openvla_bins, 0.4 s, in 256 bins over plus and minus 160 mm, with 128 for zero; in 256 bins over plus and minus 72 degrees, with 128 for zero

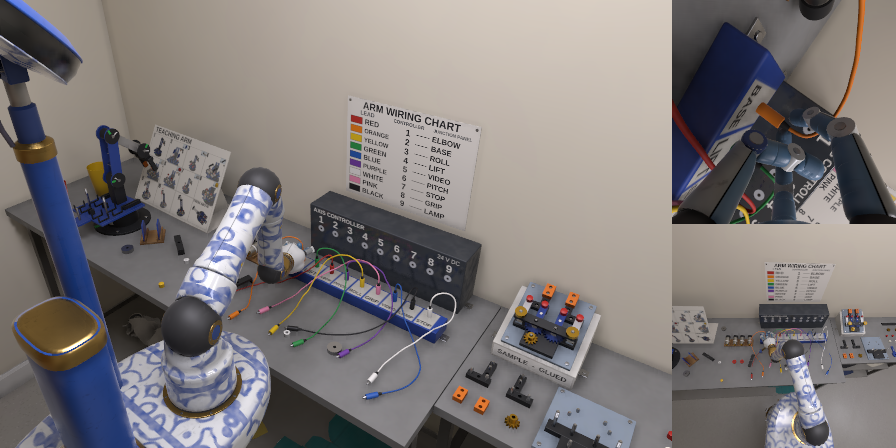R -106 88 1682, 28 -15 95, 13 -97 -19, 24, tips 0 29 102, 13 7 146, -14 8 147. Base. Camera 1841, 1 -85 -53

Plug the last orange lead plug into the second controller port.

118 126 97 123 127 131 43 128 128 128 128 128 128 128 128 128 128 128 128
